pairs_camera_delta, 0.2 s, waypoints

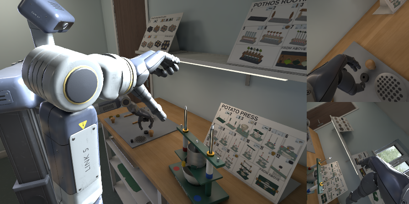R 23 -21 422, 61 48 63, 10 -84 54, 96, tips 15 -12 123, 21 106 124, 4 106 125, -13 107 122, -28 104 102. L -51 168 1272, 6 93 36, -94 17 -28, 41, tips 15 -19 124, 23 -75 125, 6 -75 125, -10 -40 65, -22 -39 59. Base. Camera 675, -6 -93 -37

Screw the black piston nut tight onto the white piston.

R: position x=+0 y=+0 z=+0 | L: position x=+0 y=+18 z=+6 rotation rx=+0.0 ry=+0.0 rz=-0.2 grip=+3 thumb thumb_x=+0 thumb_y=+2 thumb_z=+0 index index_x=+0 index_y=-1 index_z=+0 middle middle_x=+0 middle_y=-1 middle_z=+0 ring ring_x=+0 ring_y=+0 ring_z=+0 little little_x=+0 little_y=+0 little_z=+1
